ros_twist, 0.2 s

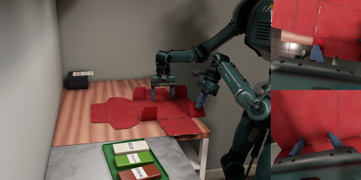R 469 -158 15, 0 -1 -100, 99 14 0, 80. L 337 20 51, 35 3 -93, 9 -100 0, 0. Base. Camera 655 1067 508, -4 -94 -34, -100 4 0

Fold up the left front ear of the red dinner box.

right_twist: {linear: {x: 0.000, y: 0.000, z: 0.000}, angular: {x: 0.00, y: 0.00, z: 0.00}}
right_gripper: {position: 0.080}
left_twist: {linear: {x: 0.007, y: -0.063, z: -0.125}, angular: {x: 0.00, y: 0.00, z: 0.00}}
left_gripper: {position: 0.000}
cmd_vel: {linear: {x: 0.000, y: 0.000}, angular: {z: 0.00}}
